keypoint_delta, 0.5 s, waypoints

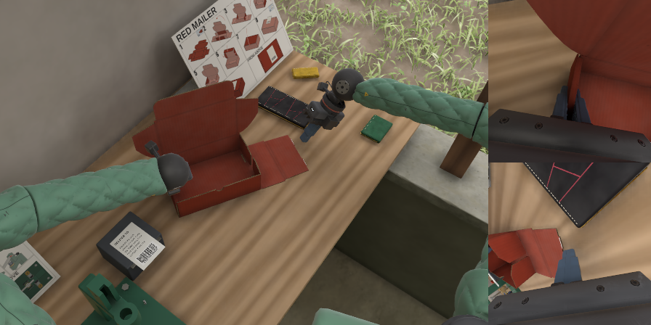R 176 1123 902, -49 85 -20, 79 53 32, 0. L -214 1107 737, -19 87 46, 93 0 38, 9. Base. Camera 1149, 0 81 59, 100 0 0

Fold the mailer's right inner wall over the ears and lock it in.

R499499499501500500501500500 L500501500491501497508501504 B500500500
